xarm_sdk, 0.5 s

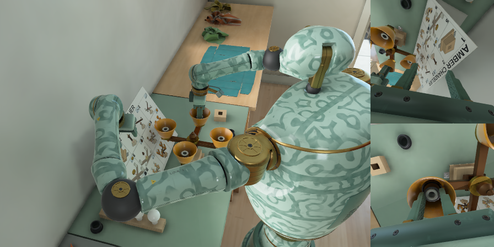R 528 -15 171, 0 0 -100, -70 72 0, 31. L 479 365 325, 35 -33 -88, 68 73 0, 62. Base. Camera -279 684 1047, 60 -46 -66, -63 -78 -3
right.set_servo_cartesian([527.6, -15.5, 170.5, 179.9, 0.2, -135.7])
right.set_gripper_position(241)
left.set_servo_cartesian([478.9, 365.1, 325.1, -179.7, 28.7, 137.4])
left.set_gripper_position(483)
base.move(0.0, 0.0, 0.0)

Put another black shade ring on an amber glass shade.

right.set_servo_cartesian([519.7, -34.3, 218.5, 180.0, -0.1, -136.7])
right.set_gripper_position(305)
left.set_servo_cartesian([480.5, 365.3, 324.8, -179.6, 28.6, 137.5])
base.move(0.0, 0.1, 0.0)
